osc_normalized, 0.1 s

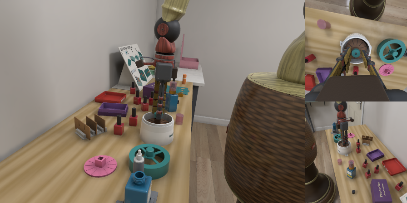R 434 84 107, 1 0 -100, -58 81 0, 37. Base. Camera 94 646 382, 52 -78 -34, -82 -57 7

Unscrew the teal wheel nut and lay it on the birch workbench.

[0.000, 0.000, 0.000, 0.000, 0.000, 0.000, 1.00, 0.000, 0.000, 0.000]
